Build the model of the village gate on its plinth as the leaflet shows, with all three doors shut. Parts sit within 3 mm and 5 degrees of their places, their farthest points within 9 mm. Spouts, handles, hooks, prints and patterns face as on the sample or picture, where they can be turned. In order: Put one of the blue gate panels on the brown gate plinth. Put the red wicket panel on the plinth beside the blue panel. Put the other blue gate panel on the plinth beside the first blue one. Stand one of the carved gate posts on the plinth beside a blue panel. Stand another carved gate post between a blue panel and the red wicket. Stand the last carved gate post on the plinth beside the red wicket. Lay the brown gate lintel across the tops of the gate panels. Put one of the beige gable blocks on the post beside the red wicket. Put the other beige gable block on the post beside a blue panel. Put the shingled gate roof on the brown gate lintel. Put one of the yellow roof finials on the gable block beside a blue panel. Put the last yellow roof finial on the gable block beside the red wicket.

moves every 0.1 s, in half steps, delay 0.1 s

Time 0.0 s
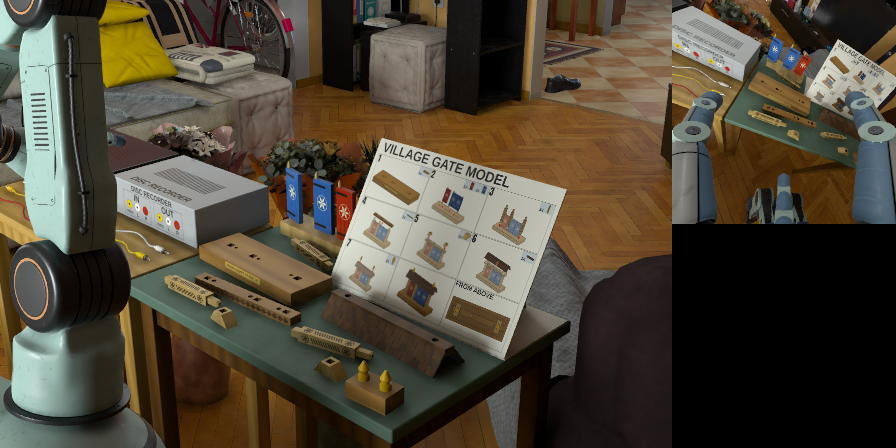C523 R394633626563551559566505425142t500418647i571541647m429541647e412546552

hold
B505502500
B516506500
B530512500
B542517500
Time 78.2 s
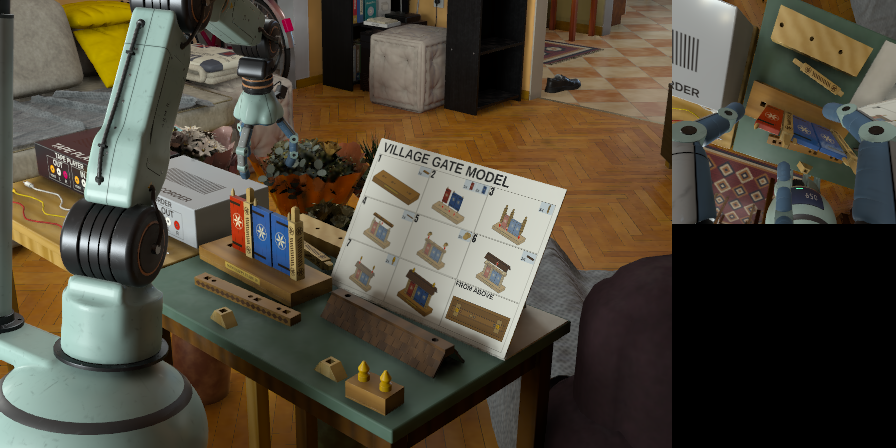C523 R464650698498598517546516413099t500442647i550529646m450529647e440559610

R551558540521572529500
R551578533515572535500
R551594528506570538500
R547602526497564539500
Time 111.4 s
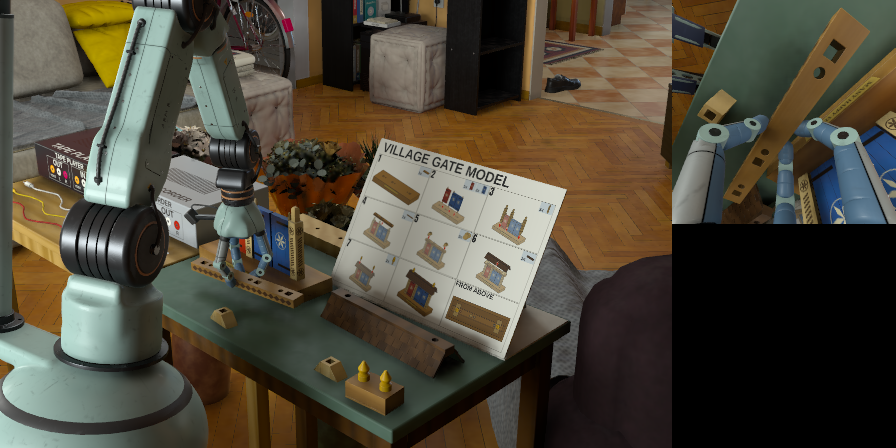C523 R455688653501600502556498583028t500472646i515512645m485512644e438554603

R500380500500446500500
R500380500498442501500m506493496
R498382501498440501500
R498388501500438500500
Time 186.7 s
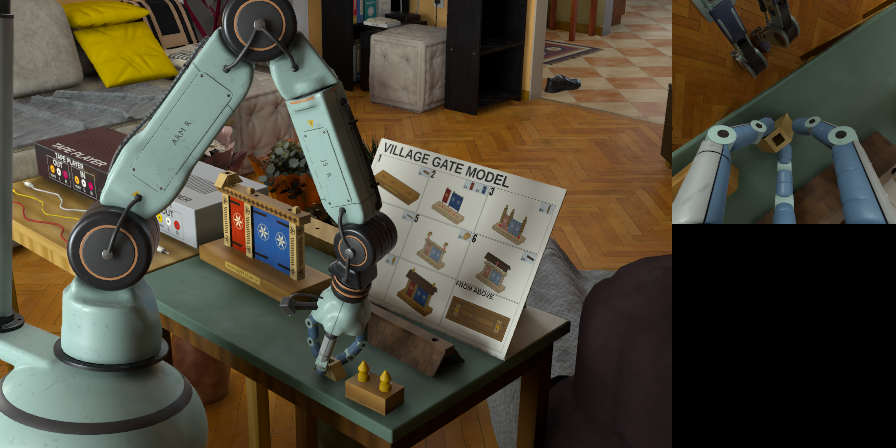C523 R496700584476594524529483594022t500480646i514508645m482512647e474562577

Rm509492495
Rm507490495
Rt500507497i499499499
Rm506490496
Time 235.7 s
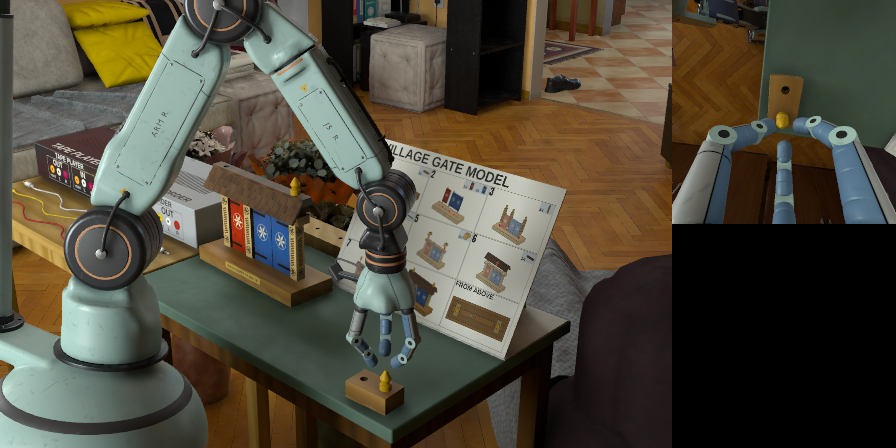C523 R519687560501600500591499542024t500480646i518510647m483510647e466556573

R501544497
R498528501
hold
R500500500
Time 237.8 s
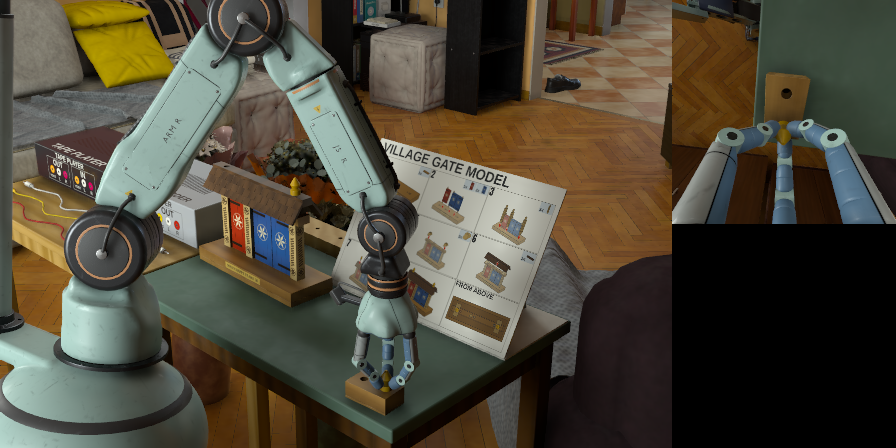C523 R519693559501600500591499542009t500486647i511506647m490507646e469558572

R500432500500498500500
R501412502i492494494m507493495
R503396505500496500500
R505382509500494500500t500509496i490493494m509493495
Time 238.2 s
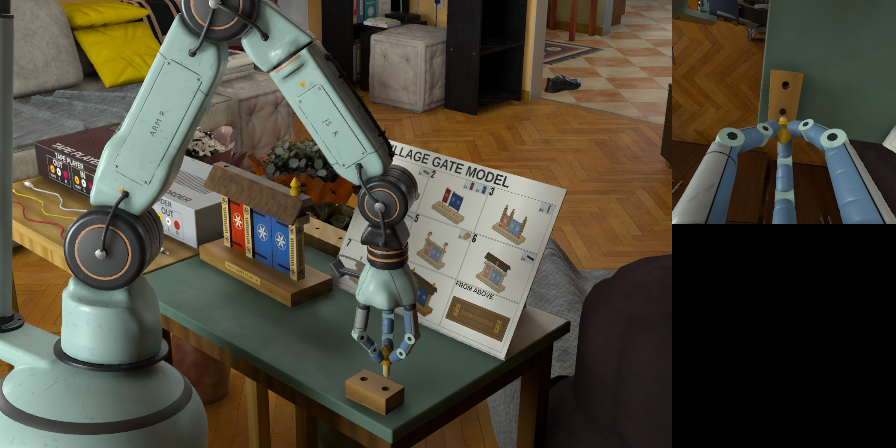C523 R519677559502600500590498543009t500486647i511506646m490506646e456551573

R507374508501494502500i491494495
R507374508501492502500t500510495i492494495
R507370508501490502500
R507372508498490501500
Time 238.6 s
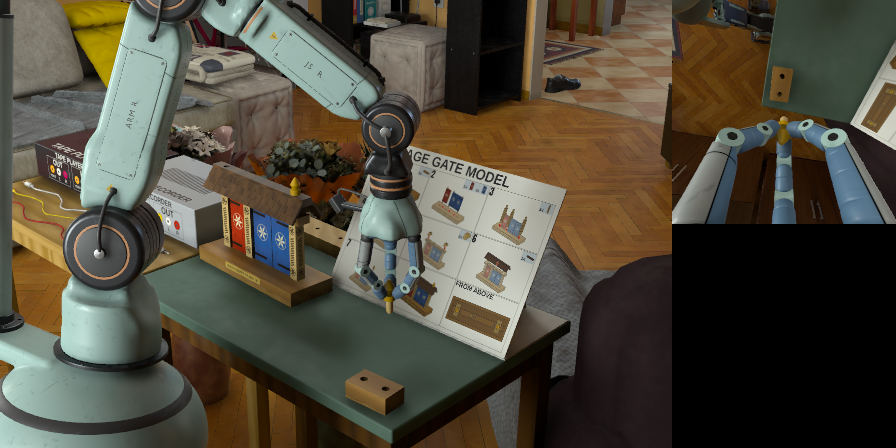C523 R520649561502600501588498548009t500486647i510506646m490506646e441547575

R508372509498492501500
R507372512501490502500
R502372520501488502500
R495376528501488502500
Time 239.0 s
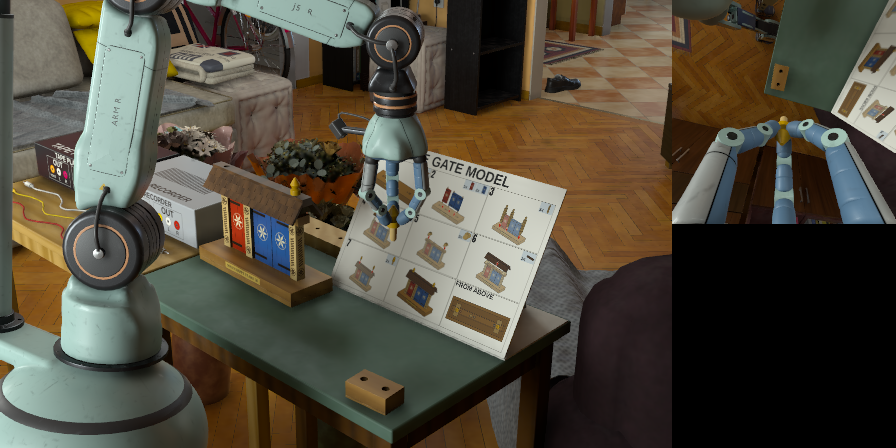C523 R521621564501600500584499554009t500486647i510506646m490506646e434545576

R487382542500486500500
R480390558500484500500
R469402575501484502500
R460416587501484502500
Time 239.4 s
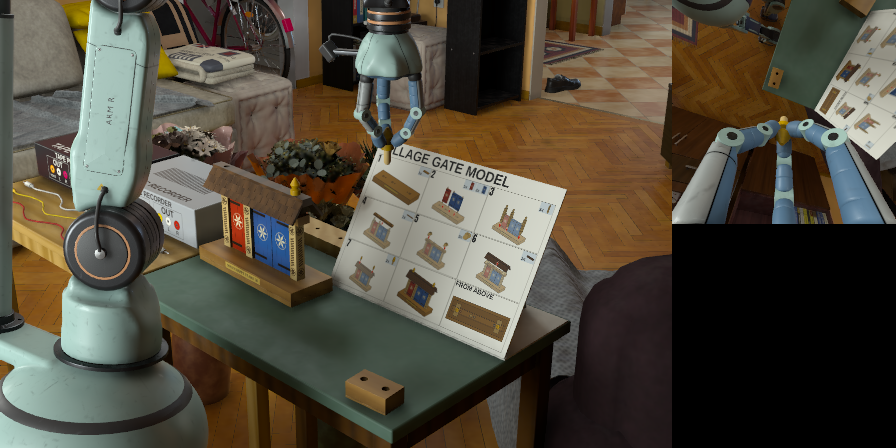C523 R518595574502600500578499562009t500486647i510506646m490506646e429545576

R452436597501482502500
R447454604501482502500i493493496m508492494
R444470611503484501500
R440482613503484501500
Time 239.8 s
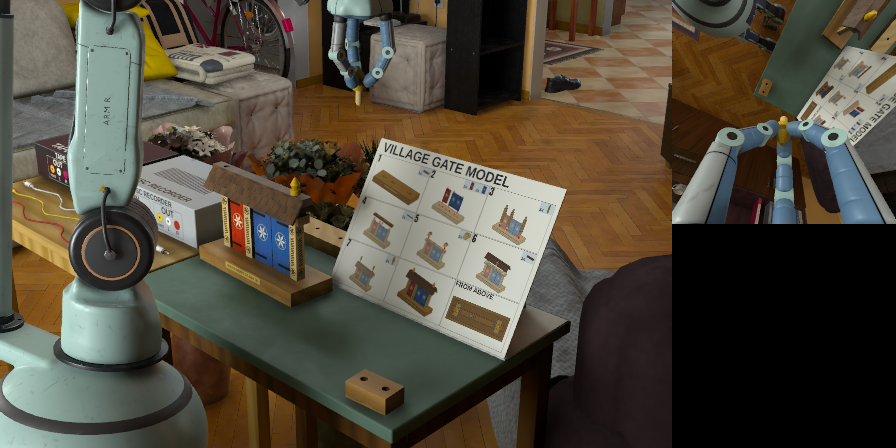C523 R506582595501600500570499572009t500486647i511505646m490506646e424544575

R439494614501486502500
R437502615501486502500t500510495i491494495
R439510614503486501500
R437512615503486501500i489494494m509497496
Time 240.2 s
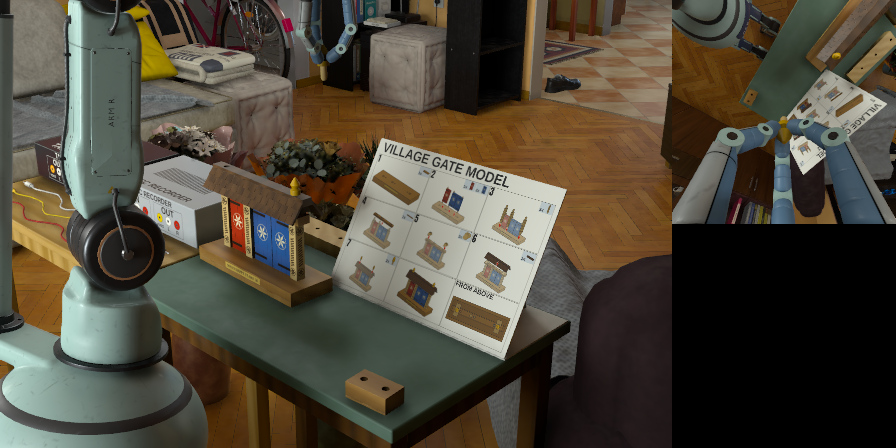C523 R493581620501600499562500579009t500487646i513505647m489503646e424544573

R437514615503488501500
R436514618501488502500t500506497m511501496
R436516618501486502500
R436516618504486502500
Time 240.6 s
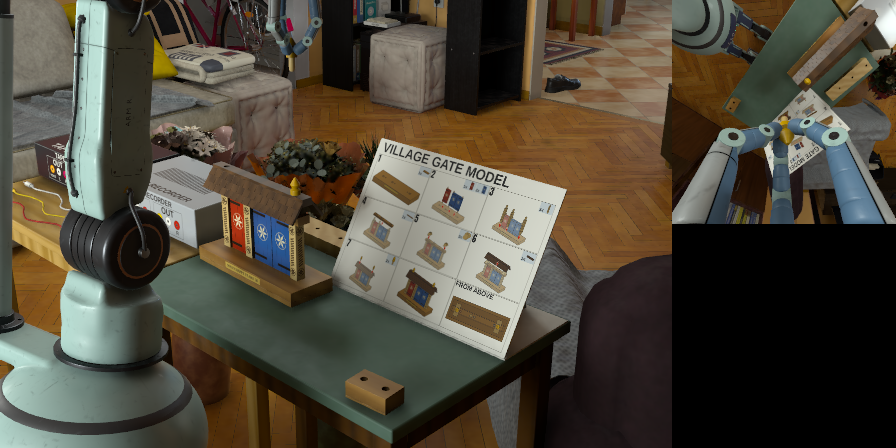C523 R479583645502600499554500584008t500489645i514506647m489502646e430545578

R437516615504488502500i487493493m511502496
R435516616501488502500
R435522616501486502500
R435528616503486501500m512503496
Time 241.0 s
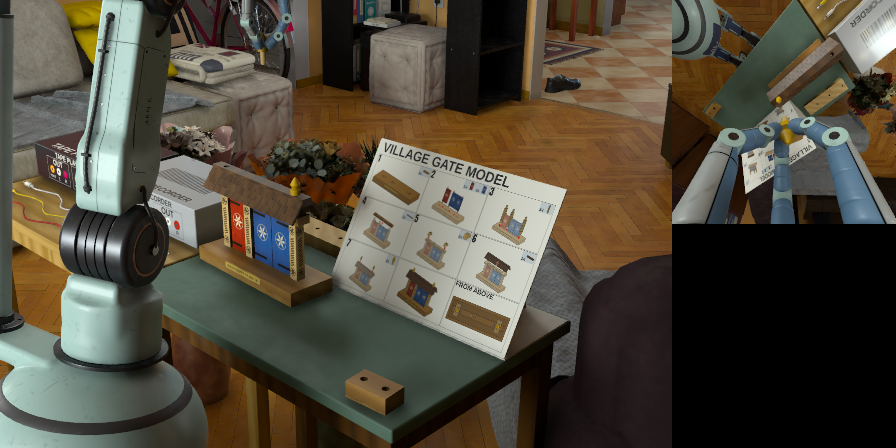C523 R463587672501600500545500589008t500490645i514506647m490503646e434550593

R435534616503486501500
R436542613501486502500t500505498i486493492
R439556607501486502500t500504498
R444570595503486501500
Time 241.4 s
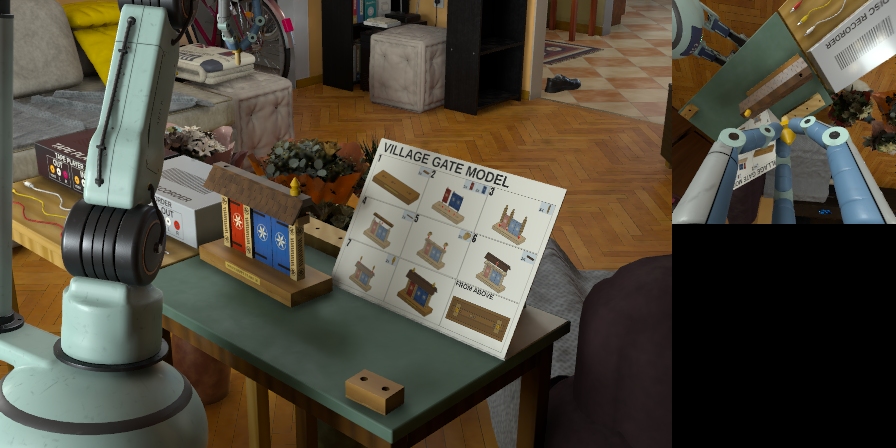C523 R451593693501600500537500593008t500490645i515506647m490504646e433560614

R457586566503486501500i484494492
R473600534501488502500
R491612501501490502500
R504618479503492501500
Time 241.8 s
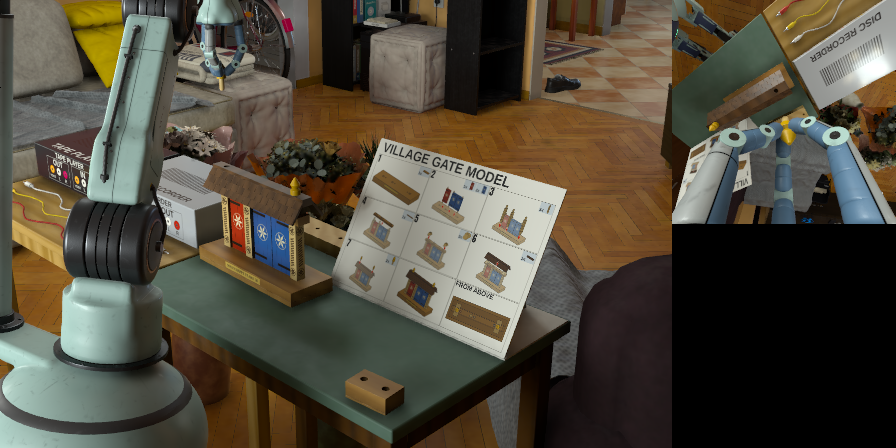C523 R443613704501600500528500596008t500490645i515506647m490505646e432562617

R510614469503494501500
R509606472500494500500t501503498i484494491
R507582480500496500500
R503556489
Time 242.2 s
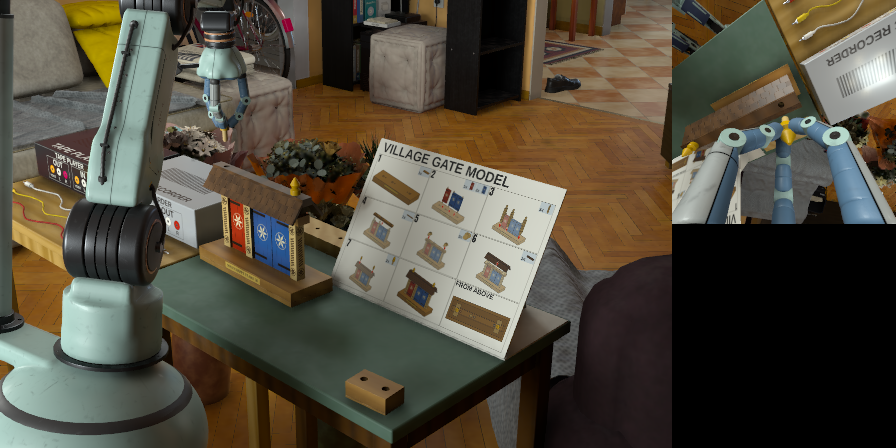C523 R445637699501600501523499597008t500490645i515506647m490505646e433559613

R501526495t501502499i483495491
Rt501500500i487497494m508501497
Rt501500500
Rt501500500
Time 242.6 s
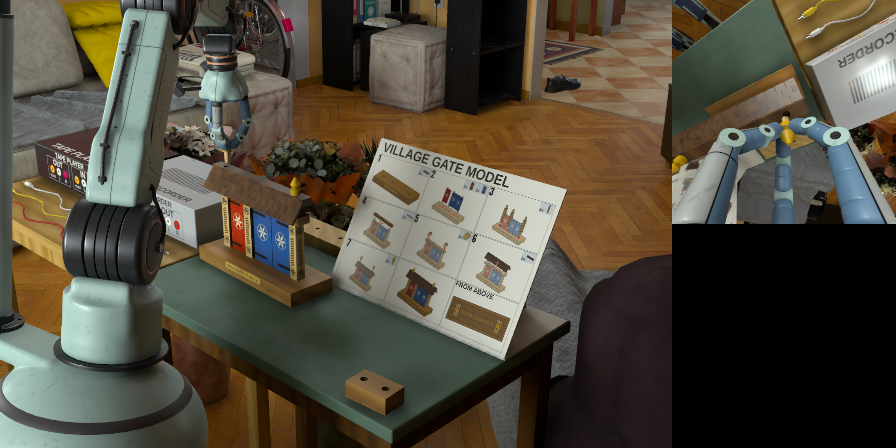C523 R445642698501600501523499597009t500489645i514507647m490505646e433559613

Rt501500500
Rt501501500
Rt501501500
Rt501501500
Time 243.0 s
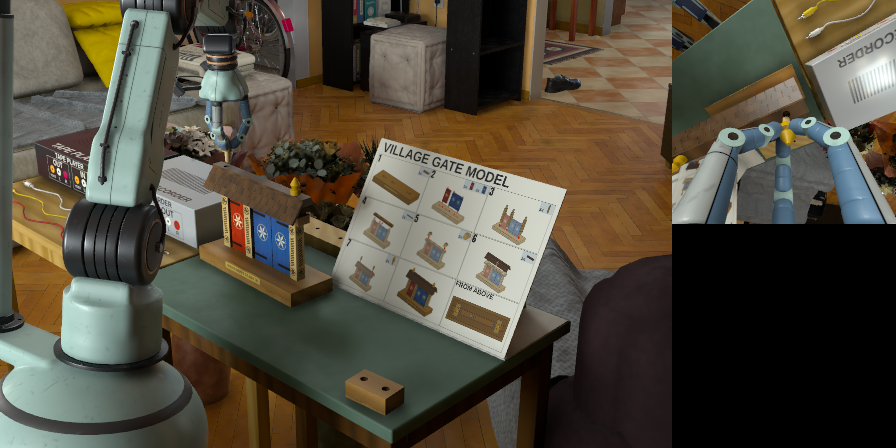C523 R445642698501600501523499597009t500489646i514507647m490505646e433559613

Rt501501500
Rt501501499
Rt501501499
R499508498498500508500t501500499
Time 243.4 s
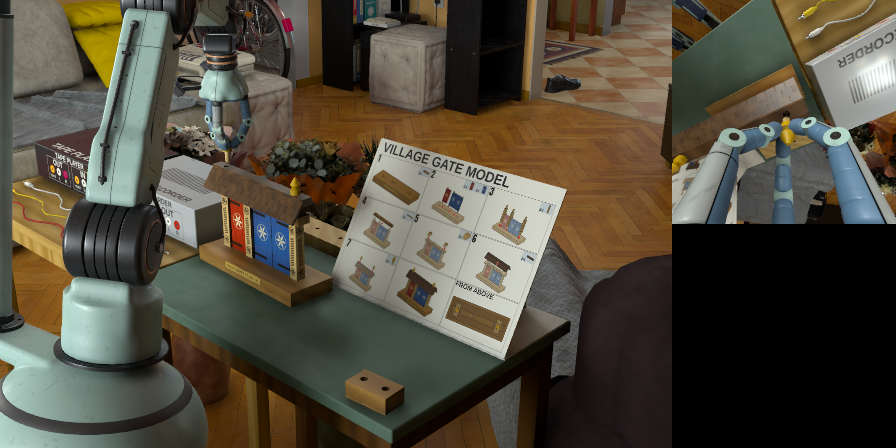C523 R445642698501600501523499597009t500489646i514507647m489505646e433559613

R500514496493500516500t501500500
R500516496492500518500t501501500
R500516496492498518500t501501500
R501510497t500504498i490495495m508497496
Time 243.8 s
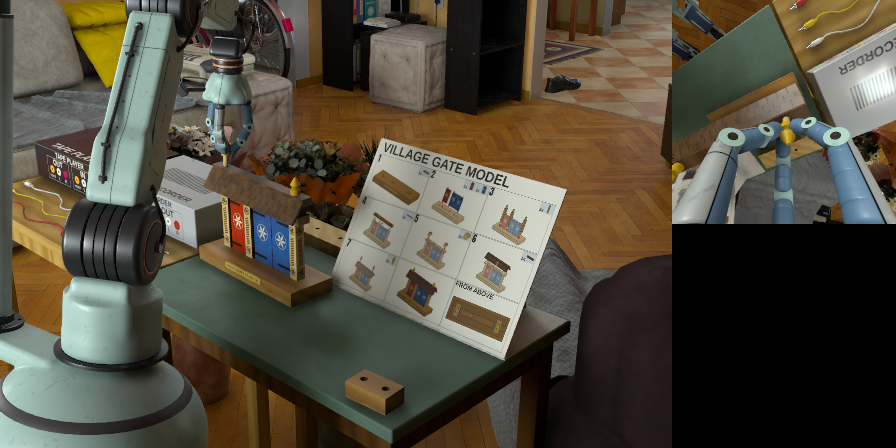C523 R445645697490599497523506597009t500489646i514507647m489505646e436562616

R499508498498500504500t500504498i489495495m509496496
Rt500505497i488494494m510496495
Ri486494494m511497495
Rt500505497
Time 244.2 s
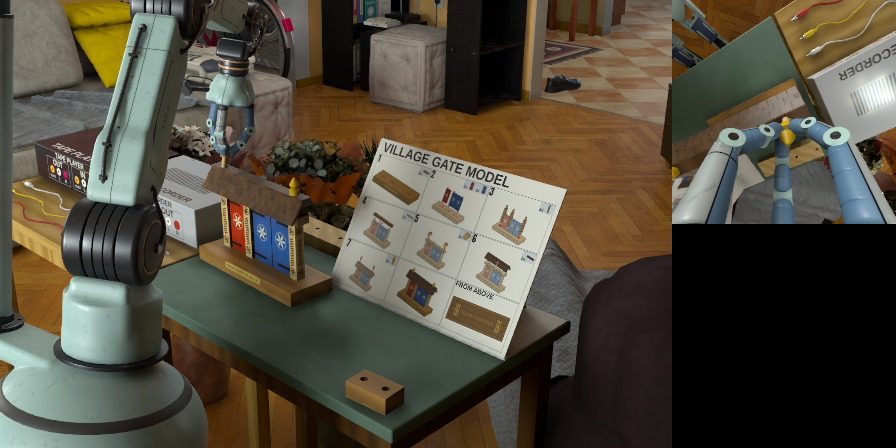C523 R445645697487599495522508597008t500490645i514506646m489504645e436562616

hold
hold
R501500497507500505500
R503494494516500512500
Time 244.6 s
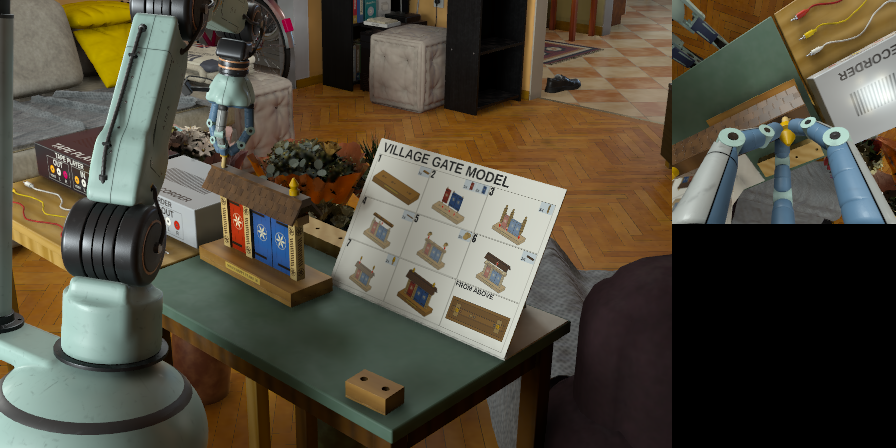C523 R445645697486599496522507597008t500490645i514506647m489504645e436561615

R505488493518500515500
R504486495517500513500t500503499i490496495m509500497
R502492499511500507500
hold
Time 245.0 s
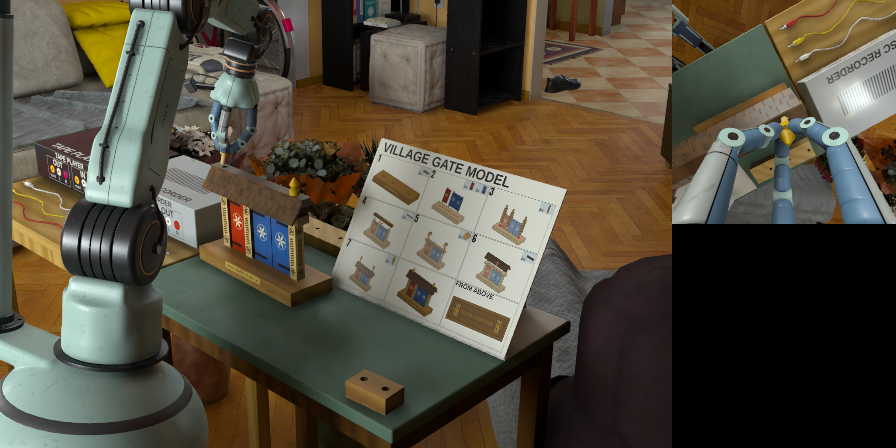C523 R445643696477597508522497597009t500489645i514506647m489504646e438558609

R500498500
hold
hold
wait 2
R498502501500500493500
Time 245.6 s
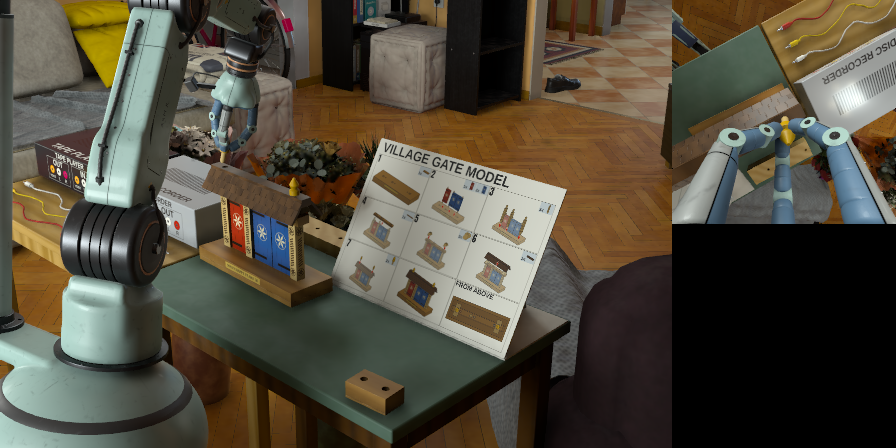C523 R445642696476597509522496597009t500489645i514506647m489504646e438558609

R495504503498500485500
R493504504497500479500
R495504503498500476500
R495504503499500478500
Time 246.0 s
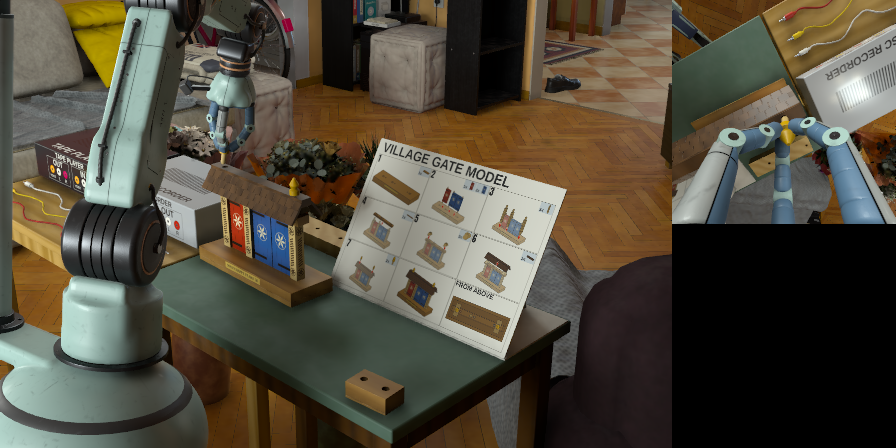C523 R445643697488599508522495598009t500490645i514506647m489504646e435557609

R495504503498500480500
R497504502497500488500
hold
Rt500502499i489497495m510500496
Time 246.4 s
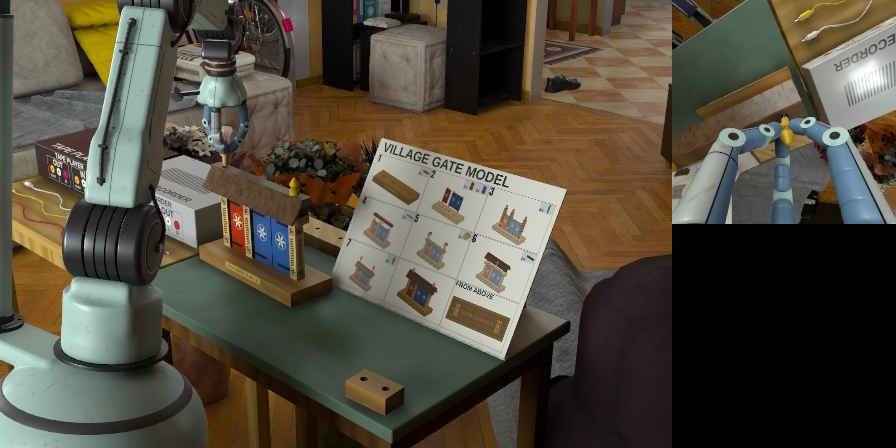C523 R444644697500600507521494598009t500490645i514506647m489504646e433557610

hold
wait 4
R500502500
R500506500
R500508500
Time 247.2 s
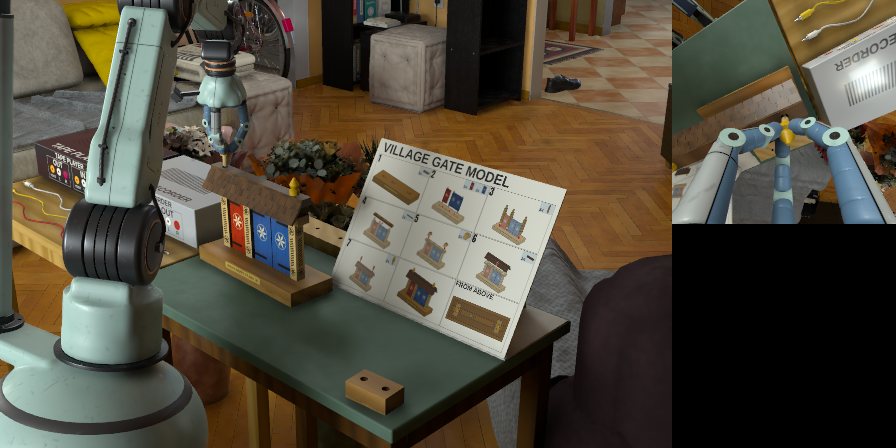C523 R444645697499600507521494598009t500489645i514507647m489504646e433557610

R500510500
R500510500
R500510500i488496495
R500512500
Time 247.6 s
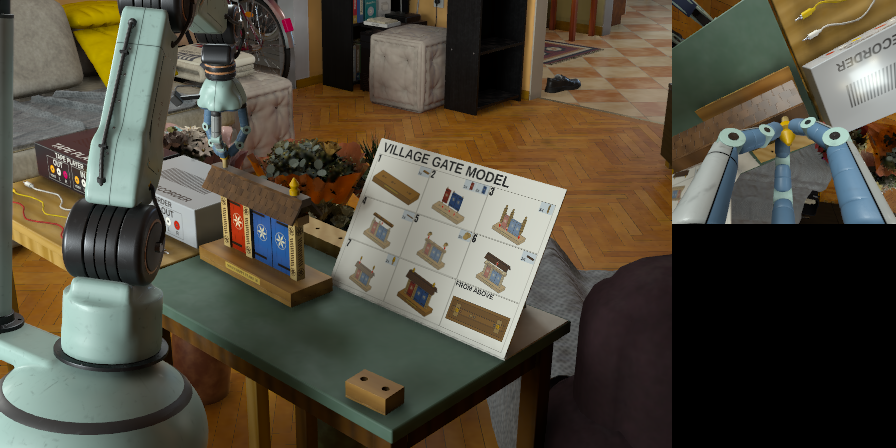C523 R444646697499600507521494598009t500489645i514507647m489504646e433557610

R500514500m510501496
R500514500i487496494m511500495
R500512500t500503499i486495493m512500495
R501512502t500504498i485494492m513499494
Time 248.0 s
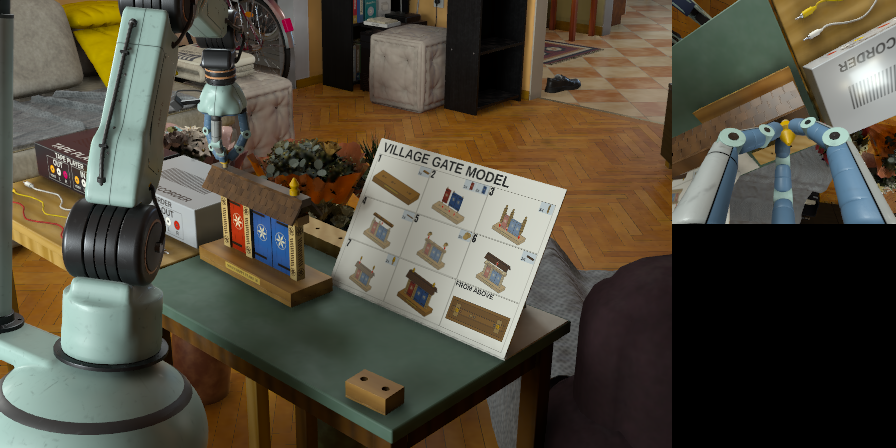C523 R444649697499600507521494598009t500489645i514507647m490504646e433558611

R501512502t500503498i486495493m511500495
R500512500t500501499i488496494m510501496
R500512500t500502499i486496494m511500496
R500514500t500503499i485495493m512500495
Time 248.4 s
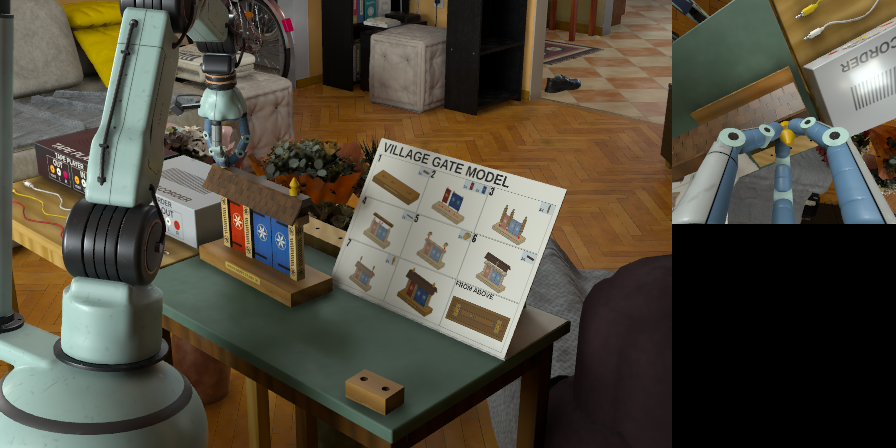C523 R444651697499600507521493598009t500489645i514506647m490504646e433558611

R500518500500500500500t500504499m513499495
R500522500
R500500500t500505497i487494493m511496495
Rt500502499i491496496m507498497
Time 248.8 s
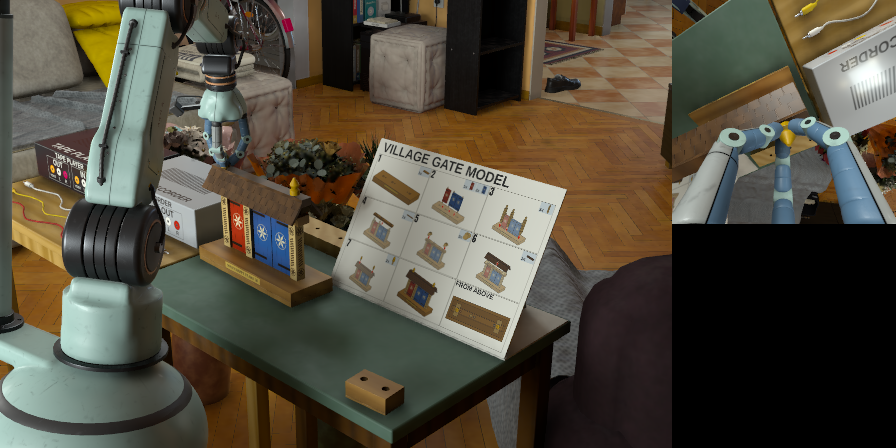C523 R444651697500600508521492597008t500490645i514507647m490504645e433558611

Ri490496496
Rt500504498i489496495m509498496
Ri488495494m510497495
Rt500506497i486494493m511497494
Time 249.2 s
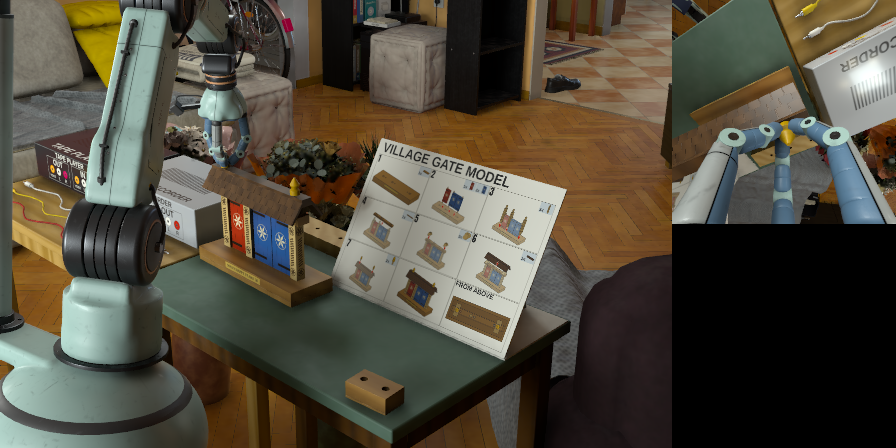C523 R444651697499600507521493598008t500490645i514506647m489504645e433558611

R500504500m512496494
R500510500t500507496i484493492m513496493
R500516500t500508496i483492491m514495493
R500522500m515495492
R500524500t500508496i482492491m515494492
R500524500t500507497i484493493m513495494
